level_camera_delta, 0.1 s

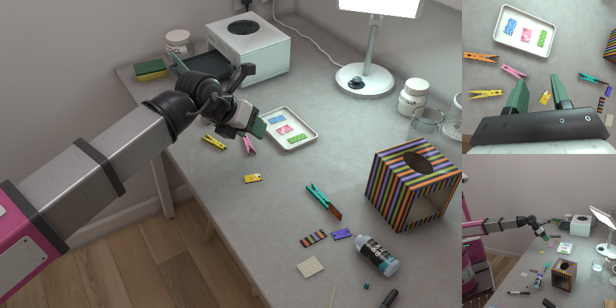R 13 588 699, 54 79 30, 76 -31 -57, 40. Camera 690, -4 69 72, 100 6 0

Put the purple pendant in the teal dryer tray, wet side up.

R530499464501512515500
